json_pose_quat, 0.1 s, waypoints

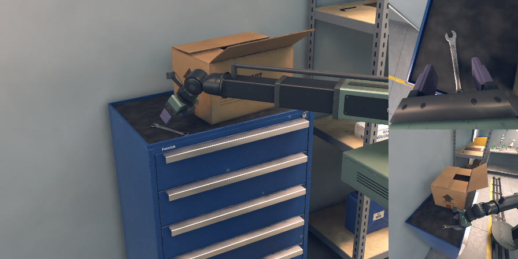R 715 478 68, 59 26 -76, 40 -92 0, 66. Camera -801 1096 730, 83 -38 -40, -44 -90 -5
{"arm": {"position": [0.715, 0.478, 0.068], "rotation": [0.072, -0.919, -0.193, -0.336], "gripper": 0.066}}

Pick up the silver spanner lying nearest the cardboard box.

{"arm": {"position": [0.715, 0.478, 0.032]}}
